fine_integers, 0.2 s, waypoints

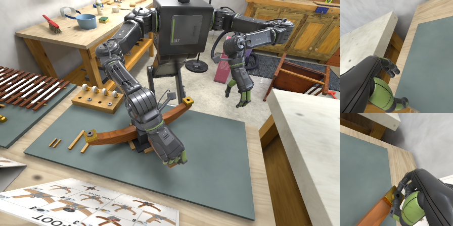R 680 -234 898, 0 5 -100, 86 51 3, 6, tips 16 34 106, 18 66 108, 6 45 63, -10 43 56, -22 42 51. L 501 101 943, 0 0 -100, -97 -26 0, 56, tips 15 -12 125, 24 -82 125, 7 -83 125, -10 -40 66, -21 -39 59. Base. Camera 922 -345 1385, -65 24 -72, 28 96 7
68008,-23352,89814,-15462,-27098,-650,642,1646,3404,10624,1765,6563,10830,605,4528,6316,-1030,4279,5618,-2208,4204,5082,50108,10105,94304,-24887,19140,60,5563,1536,-1166,12463,2393,-8200,12534,671,-8258,12525,-1018,-4018,6564,-2124,-3921,5931,0,0,0

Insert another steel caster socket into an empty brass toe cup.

67988,-23357,89697,-15462,-27094,-627,713,1699,3181,10681,1720,6790,10840,608,4449,6379,-1064,4223,5604,-2170,4205,5069,50107,10114,94307,-24884,19134,62,5569,1532,-1178,12464,2387,-8281,12534,667,-8265,12521,-1025,-4007,6562,-2152,-3923,5868,9,-30,-5
